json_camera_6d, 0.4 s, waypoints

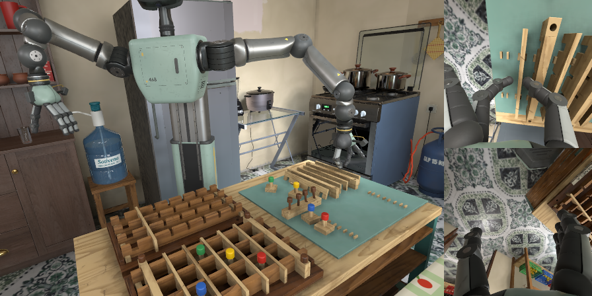R -576 -65 914, 6 95 32, 97 2 -24, 126, tips 0 -75 145, 23 74 147, 0 74 147, -23 74 147. L 521 69 1160, 12 93 35, -85 28 -45, 16, tips 0 17 145, 23 -103 129, 0 -16 147, -23 -100 131. Base. Camera 542, -6 -95 -32
{"right": {"position": [-0.576, -0.065, 0.914], "rotation": [0.233, -0.326, 0.916, 0.970, 0.017, -0.241], "gripper": 0.126, "thumb": [0.000, -0.075, 0.145], "index": [0.023, 0.074, 0.147], "middle": [0.000, 0.074, 0.147], "ring": [-0.023, 0.074, 0.147]}, "left": {"position": [0.521, 0.069, 1.160], "rotation": [0.518, 0.239, -0.821, -0.847, 0.282, -0.451], "gripper": 0.016, "thumb": [0.000, 0.017, 0.145], "index": [0.023, -0.103, 0.129], "middle": [0.000, -0.016, 0.147], "ring": [-0.023, -0.100, 0.131]}, "base": [0.000, 0.000, 0.000]}

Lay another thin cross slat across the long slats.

{"right": {"position": [-0.576, -0.065, 0.914], "rotation": [0.233, -0.326, 0.916, 0.970, 0.015, -0.241], "gripper": 0.126, "thumb": [0.000, -0.075, 0.145], "index": [0.023, 0.074, 0.147], "middle": [0.000, 0.074, 0.147], "ring": [-0.023, 0.074, 0.147]}, "left": {"position": [0.507, 0.084, 1.189], "rotation": [0.518, 0.241, -0.821, -0.847, 0.276, -0.454], "gripper": 0.016, "thumb": [0.000, 0.017, 0.145], "index": [0.023, -0.103, 0.129], "middle": [0.000, -0.016, 0.147], "ring": [-0.023, -0.103, 0.129]}, "base": [0.000, 0.000, 0.000]}
